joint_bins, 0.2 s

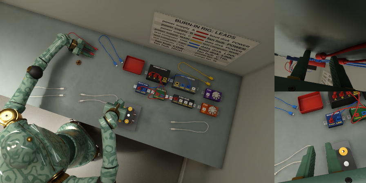R joints 139 32 -100 82 128 -83 47, 648 -122 273, 50 28 -82, 49 -87 0, 21. L joints 86 38 -53 33 141 -87 127, 733 342 15, 42 -71 -57, 86 51 0, 39. Torso joints 192. Base. Camera 631 -273 1272, 13 13 -98, 75 -66 1

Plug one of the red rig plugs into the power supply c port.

128 128 128 129 128 128 128 49 130 128 127 128 128 125 132 0 128 128 128 128
